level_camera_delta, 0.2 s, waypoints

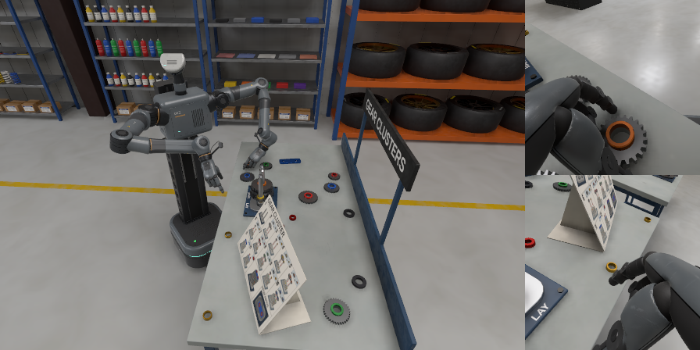R -213 877 1149, 35 93 9, 6 8 -100, 63, tips 16 -8 123, 28 100 125, 6 44 75, -13 40 66. L -86 1018 1538, -36 90 23, 45 -4 89, 55, tips 17 3 123, 28 -93 125, 6 -44 75, -13 -40 67. Base. Camera 1881, 0 58 81, 100 0 0

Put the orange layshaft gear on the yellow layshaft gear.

R500500500500500500499t500500500i500500500m500500500r500500499 L500501500500500500498t500496500i500501500m500500500r500500500 B500500500
